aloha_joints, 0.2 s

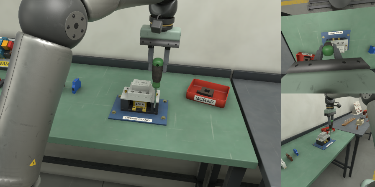R joints 27 23 2 73 -2 87 -25, 520 -234 200, -5 0 -100, 0 100 0, 32. Torso joints 415. Camera -161 -262 535, 84 9 -54, 14 -99 4
[0.467, 0.401, 0.034, 1.269, -0.034, 1.522, -0.433, 0.29, 0.415]

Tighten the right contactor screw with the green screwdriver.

[0.470, 0.404, 0.039, 1.264, -0.013, 1.473, -0.433, 0.20, 0.415]
